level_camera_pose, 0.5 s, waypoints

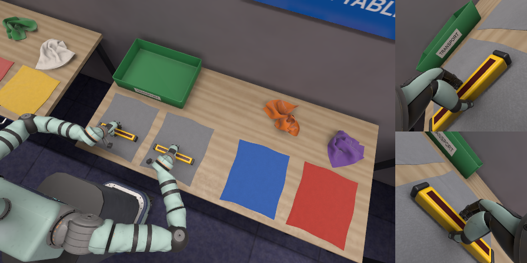R -124 1098 276, 0 100 0, 38 -1 93, 27, tips 13 18 105, 18 57 105, 4 58 105. L -428 1098 399, 0 100 0, -38 1 -92, 27, tips 13 -18 105, 17 -58 106, 4 -58 105. Base. Camera 1122, 0 94 34, 100 0 0
R469775319500600500538499593027t500500500i500500500m500500500 L393775350500600500462501408027t500500500i500500500m500500500 B500500500

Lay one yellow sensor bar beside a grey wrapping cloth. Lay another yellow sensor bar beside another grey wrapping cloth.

R469775319500600499538500593013t502525493i499484495m500491497 L393775350500600500462500408012t503475493i500518495m500507497
